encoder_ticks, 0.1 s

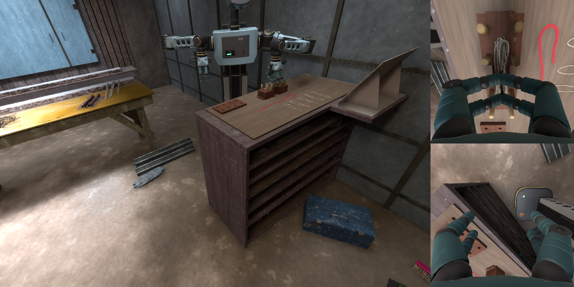R joints 108 61 -98 122 -78 93 60, 398 -215 1028, 0 0 -100, -100 0 0, 89, tips 18 -53 131, 19 53 131, -19 53 131, -19 -53 131. L joints 68 63 -65 123 -95 100 92, 400 230 970, 0 0 -100, 82 57 0, 0, tips 19 3 110, 19 -6 110, -19 -5 110, -19 5 110. Torso joints 696. Base. Camera 1682 -66 1403, -82 -8 -57, -4 100 -8
3280,2747,936,3431,1157,3102,2725,89,18,-53,131,19,53,131,-19,53,131,-19,-53,131,2822,2763,1314,3447,963,3184,3097,0,19,3,110,19,-6,110,-19,-5,110,-19,5,110,696,0,0,2048

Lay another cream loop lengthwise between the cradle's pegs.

3280,2747,936,3431,1157,3102,2725,90,18,-53,131,19,53,131,-19,53,131,-19,-53,131,2797,2765,1298,3449,933,3156,3096,0,19,-12,95,19,15,88,-19,16,87,-19,-16,87,696,0,0,2048
